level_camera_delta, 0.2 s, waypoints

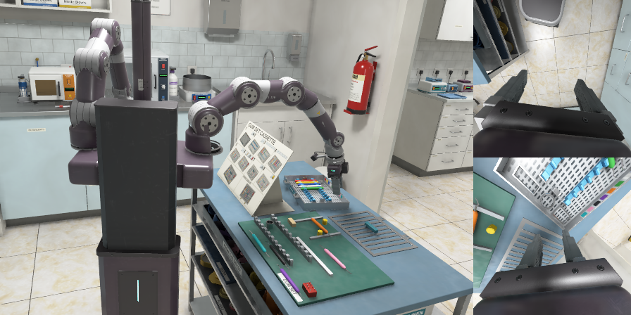R 454 668 1452, 25 97 8, 38 -17 91, 40. L -438 577 1591, 0 100 0, -100 0 -7, 94. Base. Camera 776, 2 36 93, 100 -7 0

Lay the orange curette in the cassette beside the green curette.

R508499476505510485500 L500500500500500500500 B500500500
